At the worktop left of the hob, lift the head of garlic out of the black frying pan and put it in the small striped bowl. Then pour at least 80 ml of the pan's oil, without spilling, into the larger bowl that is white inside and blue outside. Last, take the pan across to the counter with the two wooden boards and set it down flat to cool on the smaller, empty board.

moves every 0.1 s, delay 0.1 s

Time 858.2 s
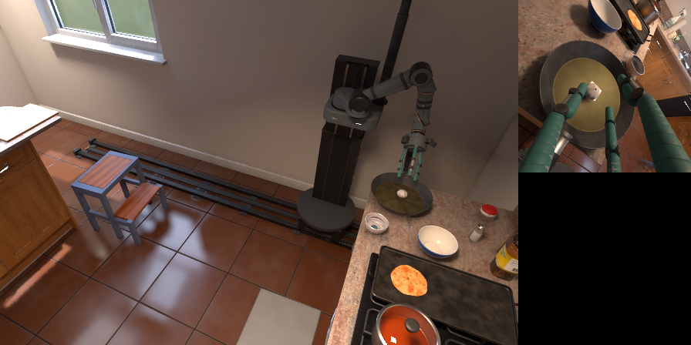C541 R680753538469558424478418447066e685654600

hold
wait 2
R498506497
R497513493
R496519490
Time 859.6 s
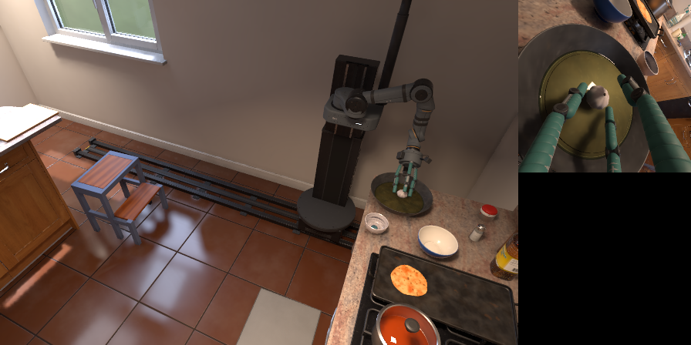C541 R675771529469557424479418447066e688670590

hold
R500500500
hold
hold
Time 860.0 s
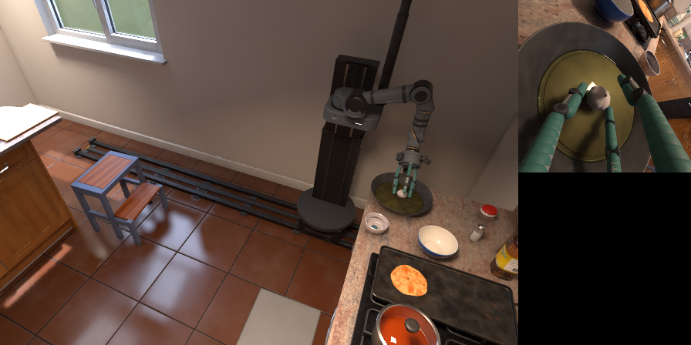C541 R675772528469557424479418447066e688671589

hold
hold
hold
hold
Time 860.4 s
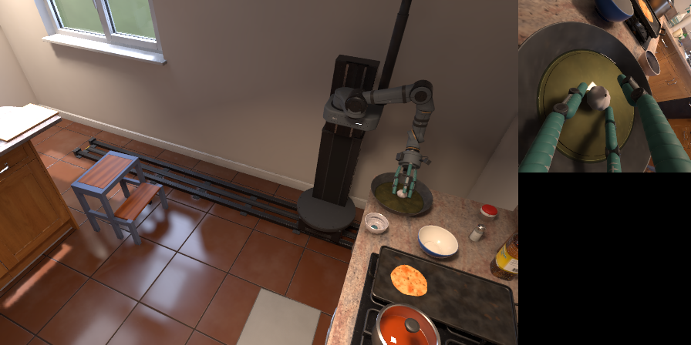C541 R675772528469557424479418447066e688671589

hold
hold
R500500500500500500472
hold
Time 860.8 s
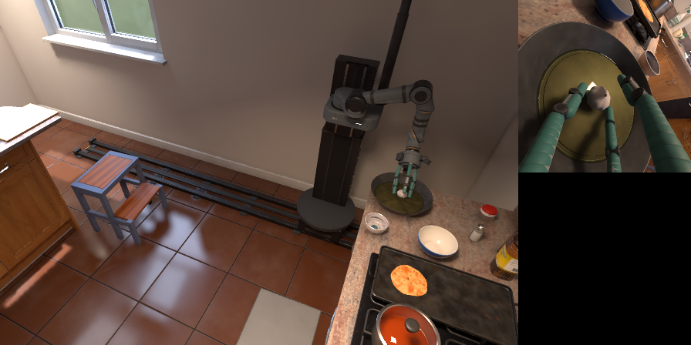C541 R675772528469557424479418447066e688671589

hold
hold
hold
hold
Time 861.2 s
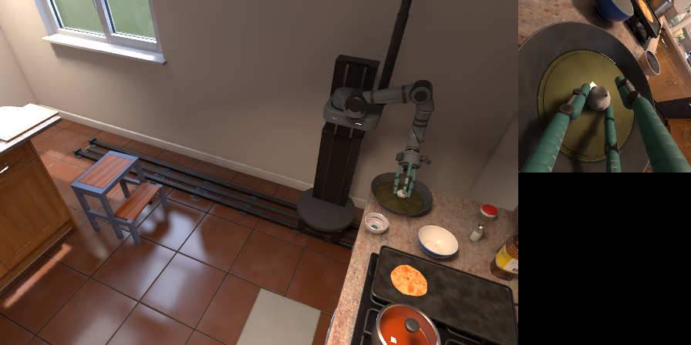C541 R675772528469557424479418447055e688671589

hold
hold
hold
hold
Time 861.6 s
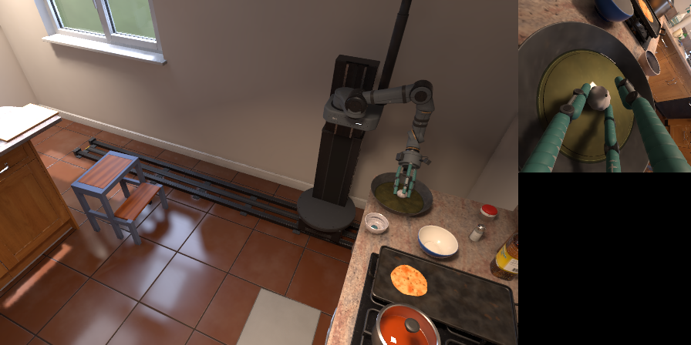C541 R675772528469557424479418447054e688671589

hold
hold
hold
hold
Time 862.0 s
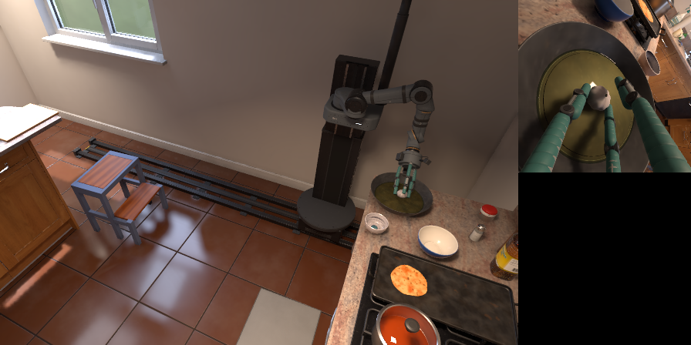C541 R675772528469557424479418447053e688671589

hold
hold
hold
hold
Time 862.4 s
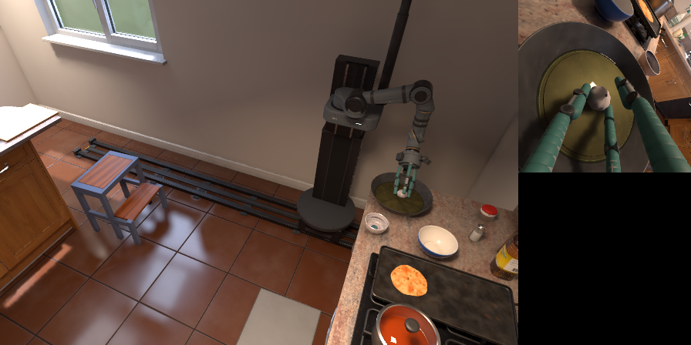C541 R675772528469557424479418447053e688671589

hold
hold
hold
hold
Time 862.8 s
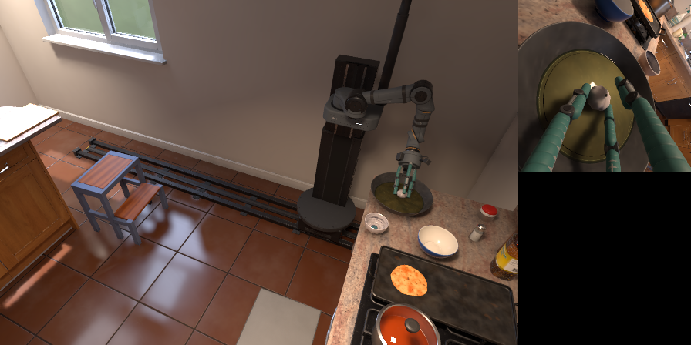C541 R675772528469557424479418447053e688671589

hold
hold
hold
hold
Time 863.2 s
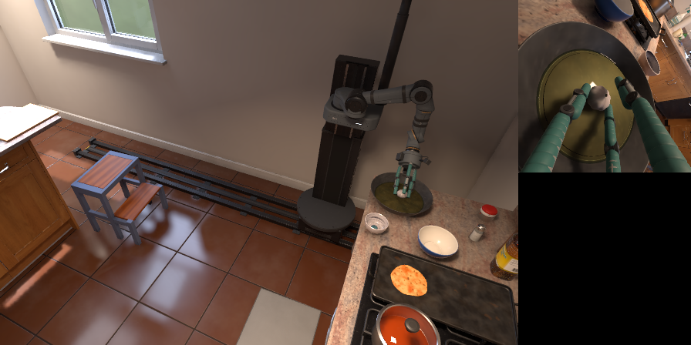C541 R675772528469557424479418447053e688671589

hold
hold
hold
hold
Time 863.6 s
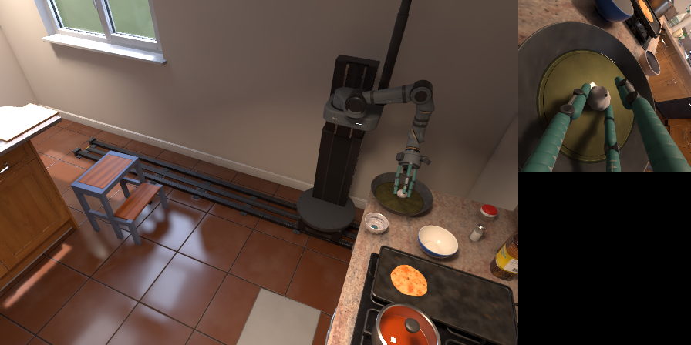C541 R675772528469557424479418447053e688671589

hold
hold
hold
hold
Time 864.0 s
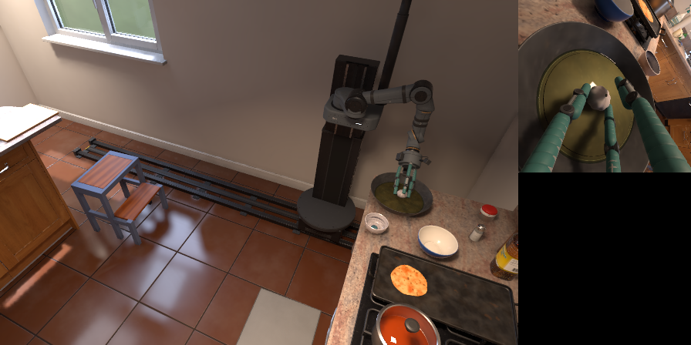C541 R675772528469557424479418447053e688671589

hold
hold
hold
hold
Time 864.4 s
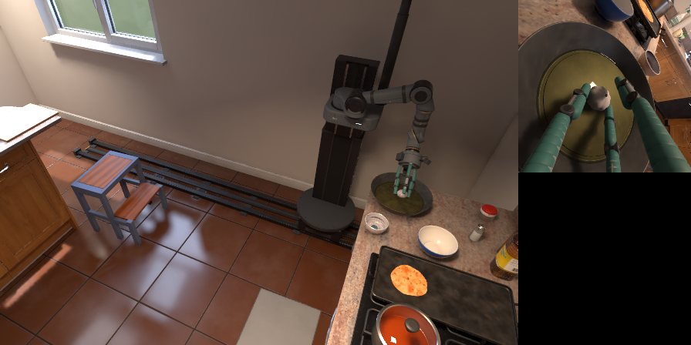C541 R675772528469557424479418447053e688671589

hold
hold
hold
hold
